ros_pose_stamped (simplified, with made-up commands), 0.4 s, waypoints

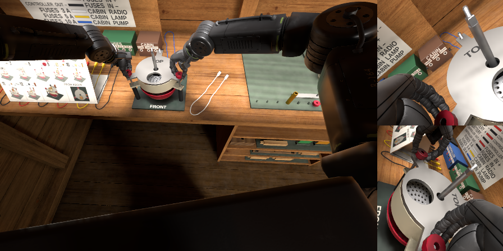R 612 -48 990, -1 0 -100, 75 66 0, 22, tips 13 21 105, 20 56 106, 5 55 105, -9 36 47, -19 35 43. L 653 151 992, -4 -3 -100, -99 11 4, 23, tips 13 -20 104, 20 -56 106, 5 -56 105, -8 -35 48, -18 -34 44. Base. Camera 120 -11 1444, 49 -7 -87, -15 -99 0
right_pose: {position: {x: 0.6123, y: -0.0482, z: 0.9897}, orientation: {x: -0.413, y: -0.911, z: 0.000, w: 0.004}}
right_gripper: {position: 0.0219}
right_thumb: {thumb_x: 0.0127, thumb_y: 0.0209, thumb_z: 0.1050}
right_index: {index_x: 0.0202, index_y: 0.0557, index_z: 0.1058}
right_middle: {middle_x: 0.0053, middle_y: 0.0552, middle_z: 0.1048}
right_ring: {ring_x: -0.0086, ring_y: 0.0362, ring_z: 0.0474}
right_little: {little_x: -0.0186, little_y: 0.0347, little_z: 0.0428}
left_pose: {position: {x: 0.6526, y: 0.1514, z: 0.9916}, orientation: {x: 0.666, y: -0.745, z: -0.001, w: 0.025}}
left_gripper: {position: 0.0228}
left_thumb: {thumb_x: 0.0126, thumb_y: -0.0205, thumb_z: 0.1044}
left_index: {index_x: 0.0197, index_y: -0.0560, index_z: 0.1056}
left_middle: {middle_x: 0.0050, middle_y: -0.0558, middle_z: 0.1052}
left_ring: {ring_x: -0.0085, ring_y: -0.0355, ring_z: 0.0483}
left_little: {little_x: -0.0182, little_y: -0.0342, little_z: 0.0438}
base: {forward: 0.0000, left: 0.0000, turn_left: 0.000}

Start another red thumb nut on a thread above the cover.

right_pose: {position: {x: 0.6130, y: -0.0470, z: 0.9885}, orientation: {x: -0.716, y: -0.698, z: 0.000, w: 0.004}}
right_gripper: {position: 0.0063}
right_thumb: {thumb_x: 0.0155, thumb_y: 0.0371, thumb_z: 0.1004}
right_index: {index_x: 0.0183, index_y: 0.0444, index_z: 0.1027}
right_middle: {middle_x: 0.0052, middle_y: 0.0515, middle_z: 0.1038}
right_ring: {ring_x: -0.0086, ring_y: 0.0360, ring_z: 0.0475}
right_little: {little_x: -0.0182, little_y: 0.0348, little_z: 0.0431}
left_pose: {position: {x: 0.6534, y: 0.1539, z: 0.9913}, orientation: {x: 0.322, y: -0.947, z: 0.009, w: 0.022}}
left_gripper: {position: 0.0074}
left_thumb: {thumb_x: 0.0159, thumb_y: -0.0357, thumb_z: 0.1002}
left_index: {index_x: 0.0184, index_y: -0.0469, index_z: 0.1034}
left_middle: {middle_x: 0.0052, middle_y: -0.0507, middle_z: 0.1032}
left_ring: {ring_x: -0.0085, ring_y: -0.0365, ring_z: 0.0473}
left_little: {little_x: -0.0182, little_y: -0.0351, little_z: 0.0429}
base: {forward: 0.0000, left: -0.0002, turn_left: 0.000}
